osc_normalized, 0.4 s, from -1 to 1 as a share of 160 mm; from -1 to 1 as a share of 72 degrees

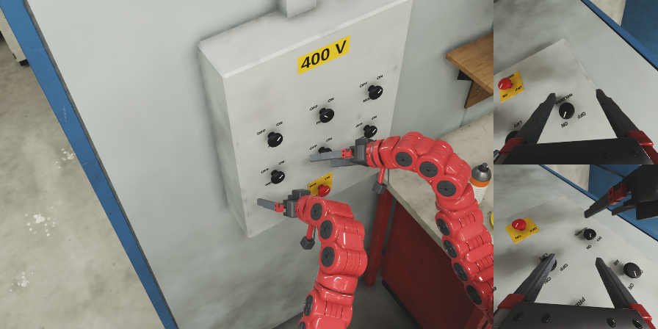R 785 -111 1413, 68 52 -52, 0 71 71, 80. L 780 39 1356, 79 16 -60, 11 92 39, 80. Camera 54 407 2506, 59 -24 -77, -48 -88 -9

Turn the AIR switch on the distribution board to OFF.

[-0.028, -0.122, 0.252, 0.016, -0.154, -0.157, -0.50, -0.021, -0.164, 0.491, 0.118, -0.195, -0.090, -0.50]
